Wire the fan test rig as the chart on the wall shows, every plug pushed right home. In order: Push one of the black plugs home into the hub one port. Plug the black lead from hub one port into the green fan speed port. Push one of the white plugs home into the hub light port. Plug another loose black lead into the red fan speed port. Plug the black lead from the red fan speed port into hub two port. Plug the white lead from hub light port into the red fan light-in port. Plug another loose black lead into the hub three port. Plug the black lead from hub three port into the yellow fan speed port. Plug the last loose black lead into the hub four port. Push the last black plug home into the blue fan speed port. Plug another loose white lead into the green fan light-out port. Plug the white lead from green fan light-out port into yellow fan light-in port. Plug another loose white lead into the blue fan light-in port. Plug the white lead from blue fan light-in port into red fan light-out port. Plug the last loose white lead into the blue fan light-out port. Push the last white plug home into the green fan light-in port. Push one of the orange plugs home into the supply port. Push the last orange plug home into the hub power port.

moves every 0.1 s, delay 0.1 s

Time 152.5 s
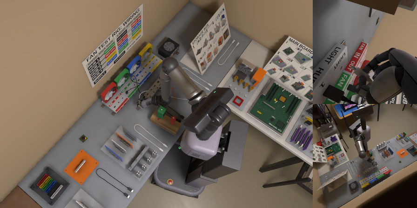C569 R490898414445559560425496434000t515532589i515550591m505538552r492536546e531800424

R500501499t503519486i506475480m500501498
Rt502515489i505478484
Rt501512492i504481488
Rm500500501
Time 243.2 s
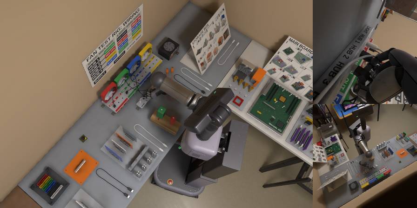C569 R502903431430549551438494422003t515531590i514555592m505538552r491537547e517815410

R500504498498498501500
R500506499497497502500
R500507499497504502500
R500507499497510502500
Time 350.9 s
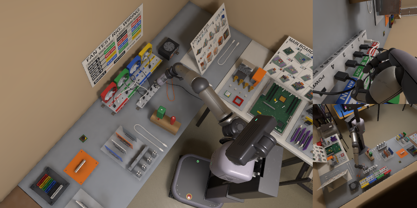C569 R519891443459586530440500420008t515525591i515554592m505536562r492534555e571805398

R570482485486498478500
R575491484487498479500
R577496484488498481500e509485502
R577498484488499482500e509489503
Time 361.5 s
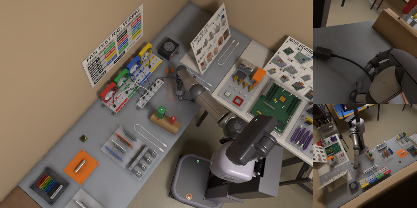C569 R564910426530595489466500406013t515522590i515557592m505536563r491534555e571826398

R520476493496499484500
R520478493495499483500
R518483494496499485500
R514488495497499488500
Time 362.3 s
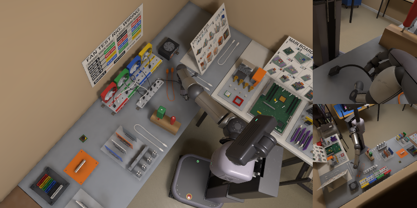C569 R573900423553583483468501405013t515522590i515557592m505536563r491534555e568822396

hold
hold
hold
hold
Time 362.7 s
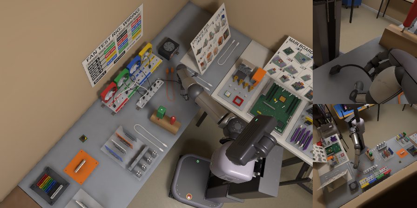C569 R573900423553583483468501405013t515522590i515557592m505536563r491534555e568822396

R499501500
R497503501
R493507502
R489511504
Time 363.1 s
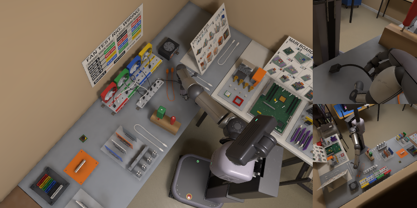C569 R573900424553583483468501405013t515522590i515557592m505536563r491534555e568823396

R486514505
R485515505
R489511504500500500500e537550509
R494506502e533538507
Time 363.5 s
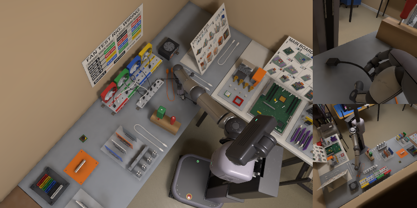C569 R568905426553583483468501405013t515522590i515557592m505536563r491534555e573832397

hold
hold
hold
hold
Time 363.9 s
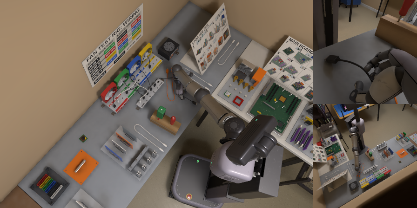C569 R567906426553583483468500405013t515522590i515557592m505536563r491534555e582842399

hold
hold
Rt499495500i499504500
Rt498487501i498513500
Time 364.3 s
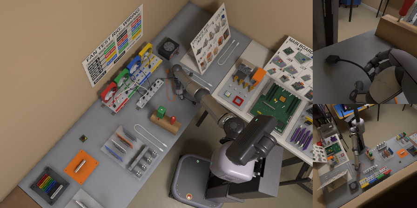C569 R567906426553583483468500405013t515522590i515557592m505536563r491534555e582842399

Rt498485503i498515503
Rt499489503i499511503
hold
hold
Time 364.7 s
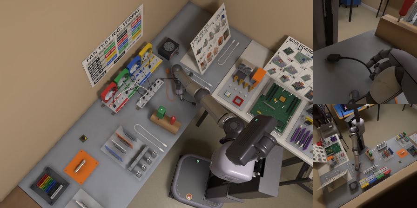C569 R567906426553583483468500405035t513507593i512572594m505536563r491534555e582842399

hold
hold
hold
hold
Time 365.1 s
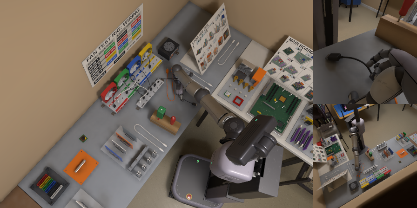C569 R567906426553583483468500405036t513506594i513573595m505536563r491534555e582842399

hold
hold
hold
hold
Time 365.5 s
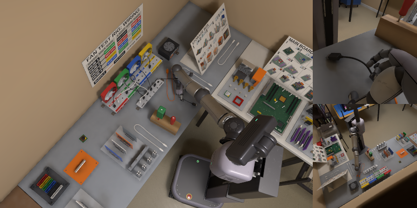C569 R567906426553583483468500405036t513506594i513573595m505536563r491534555e582842399

hold
hold
hold
hold
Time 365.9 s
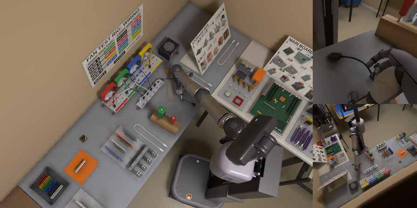C569 R567906426553583483468500405036t513506594i513573595m505536563r491534555e582842399

hold
hold
hold
hold
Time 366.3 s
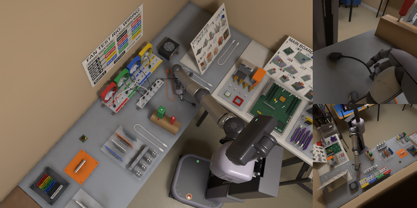C569 R567906426553583483468500405036t513506594i513573595m505536563r491534555e582842399

hold
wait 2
Rt500496506i500507509
Rt500490510i500514510
Rt502485508
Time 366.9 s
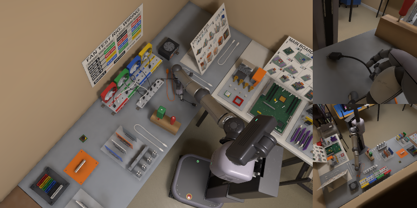C569 R567906426553583483468500405038t513505595i512575598m505536563r491534555e582842399

Rt500488504i501508501
hold
hold
hold
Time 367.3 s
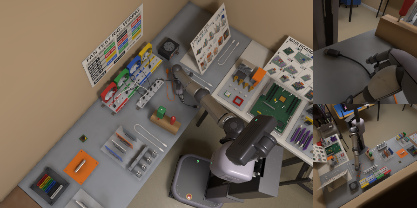C569 R567906426553583483468500405059t513490603i513588604m505536563r491534555e582842399

Rt500499500
hold
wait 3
R500489498500499499500e476481494
R500478498499497499500
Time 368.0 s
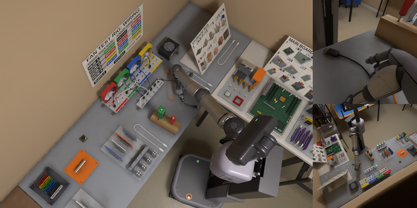C569 R567906426553583483468500405060t513489603i513587604m505536563r491534555e582842399

R500461497499495498500
R500447497499493497500
R501436498499492496500
R501431498499492496500
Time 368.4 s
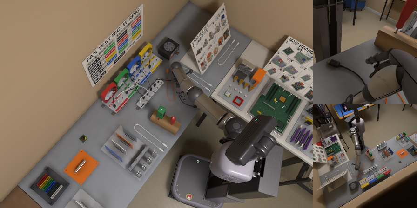C569 R567894426556582485474500403060t513489603i513587604m505536563r491534555e569829395

R501436498499493496500
R501446498499494497500
R501463498500495497500
hold
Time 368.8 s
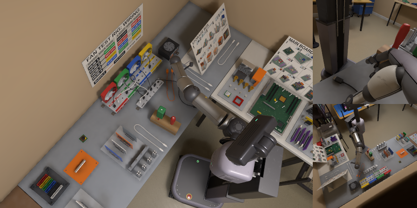C569 R567873426560579488482499402060t513489603i513587604m505536563r491534555e561814390

R500492499500499499500
hold
hold
hold
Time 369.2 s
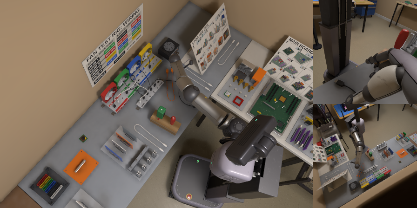C569 R567870426561579489483500401060t513489603i513587604m505536563r491534555e560811388

B501498500
B507490500
B516477501
B524466502
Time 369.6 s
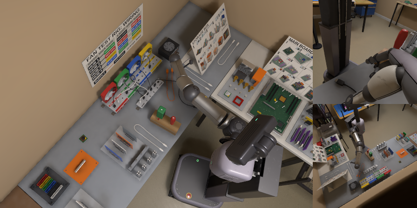C569 R566870428561579490483500401060t513489603i513587604m505536563r491534555e560811390

B527461502
B525464501
B519473501
B509487500
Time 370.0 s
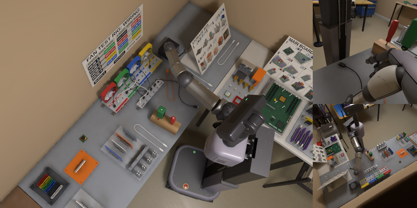C569 R560871447561579489484499401060t513489603i513587604m505536563r491534555e554811408

hold
R503496494
hold
hold
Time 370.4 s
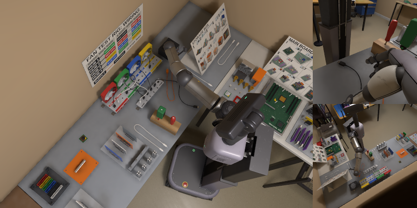C569 R559870448561579490484500401060t513489603i513587604m505536563r491534555e552811411

hold
hold
hold
R504502489t500504501i500497501
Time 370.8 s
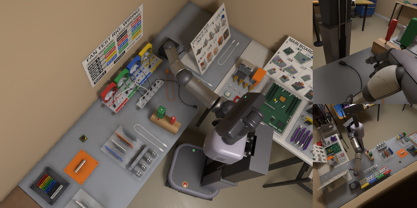C569 R559870449561579489484500401060t513489603i513587604m505536563r491534555e552811411

R508507479t500509500i500491498
R514513465t500513496i500488493
R518516453t500511494i500488488
R522520443i500490488
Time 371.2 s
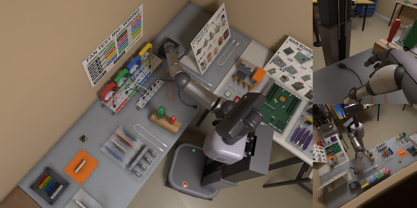C569 R561873442561579490484500401044t514499602i513575601m505536563r491534555e548809407

R525523438t499500494i500490493
R526529439t502495492i501490497
R527535444i500494499
R525541456t499501489i501495500
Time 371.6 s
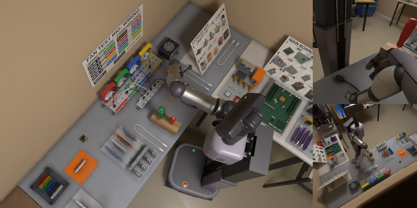C569 R568882422561579490484500401029t513508600i514563592m505536563r491534555e541806393

R522544468t501508493i501495500
R517540480t501510495
R512532488501500500500t501510498i500498500
R508520494t500504499
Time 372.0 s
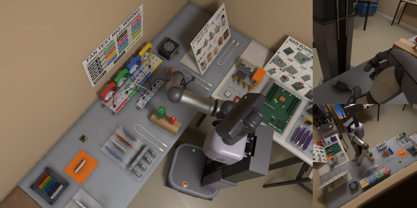C569 R575896412561578490484500401020t514515591i515557591m505536563r491534555e539812388

hold
R501503498t500501500
Rt500502500
Rt501505498i501495498m500500499
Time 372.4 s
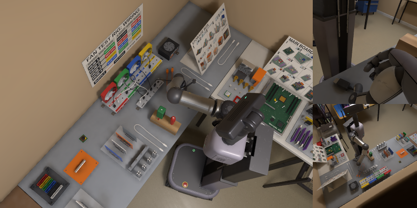C569 R576900411561579490484500401016t514518591i514557592m505536563r491534555e539816388

Rt501503500i500501500
R503502499i500501500
R507509499t500500501
R513517498m500500501
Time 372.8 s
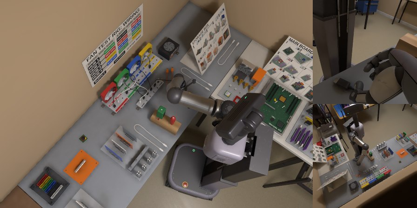C569 R576900411561579490484500401012t514522590i514557591m505536562r491534555e539816388

R517524498500501501500
R518525498
R516524497
R512519498
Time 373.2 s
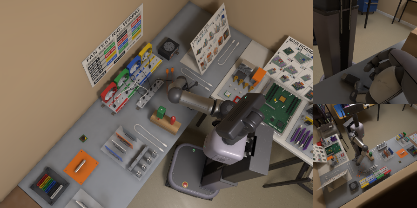C569 R582908410560579490483500401013t514522591i514557591m505536563r491534555e540821391

R508514498
R505509499
hold
R501501499
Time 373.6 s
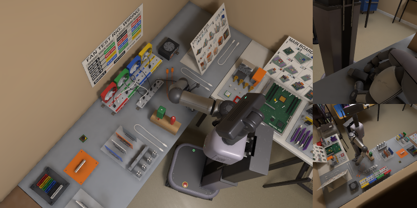C569 R584913410560579490483500401013t514522591i514557591m505536563r491534555e541825392

Rr501500501
Rt500505500i500496501
hold
Ri500495500
Ri501494500
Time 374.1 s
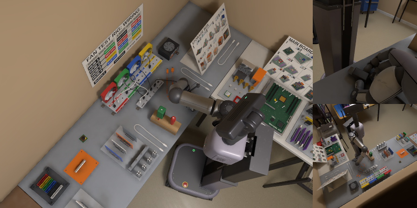C569 R585913410560579490483500401008t514525591i514555592m506536563r492534555e541826392

Ri501494500
Rt500504497i501493496m500500499
Rt502519488i504481486m500500498r500500498
Rt505530477i507473475m500500497
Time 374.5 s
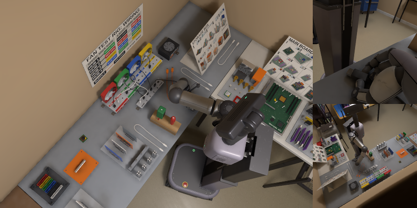C569 R585913410560579490483500401005t514526591i515550592m506536563r492534555e541826392

Rt506532474i508472472m500500497r500500497
Ri508471471m500500497
R500500499t506532473m500500497r500500498
Ri508469470r500500498
